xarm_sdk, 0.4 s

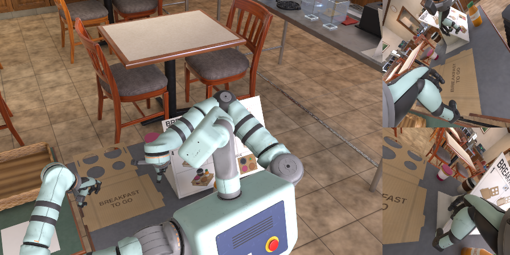R 444 40 895, -7 5 -100, 75 -66 -9, 31, tips 13 9 91, 13 69 91, 5 37 62. L 460 296 906, -2 1 -100, -51 86 1, 29, tips 13 -10 91, 13 -67 91, 5 -37 62. Base. Camera -445 483 1853, 68 -43 -60, -53 -85 1
right.set_servo_cartesian([444.1, 40.1, 894.9, -175.1, 0.4, 48.6])
right.set_gripper_position(325)
right.move_thumb(13.2, 9.4, 91.4)
right.move_index(13.0, 68.6, 91.4)
right.move_middle(4.9, 37.0, 62.3)
left.set_servo_cartesian([459.6, 296.0, 906.3, 179.2, -0.8, -149.0])
left.set_gripper_position(308)
left.move_thumb(13.1, -10.2, 91.2)
left.move_index(13.0, -67.3, 91.5)
left.move_middle(4.9, -36.8, 62.3)
base.move(0.0, 0.0, 0.0)

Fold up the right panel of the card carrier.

right.set_servo_cartesian([479.6, 45.8, 826.7, -175.3, 0.0, 48.0])
right.set_gripper_position(260)
right.move_thumb(13.1, 14.8, 91.1)
right.move_index(14.0, 62.2, 90.4)
right.move_middle(4.9, 37.0, 60.3)
left.set_servo_cartesian([522.8, 244.8, 841.1, 180.0, -0.1, -155.2])
left.set_gripper_position(274)
left.move_thumb(13.2, -11.9, 90.8)
left.move_index(13.1, -65.3, 91.4)
left.move_middle(5.9, -36.9, 62.3)
base.move(-0.1, 0.1, 0.0)
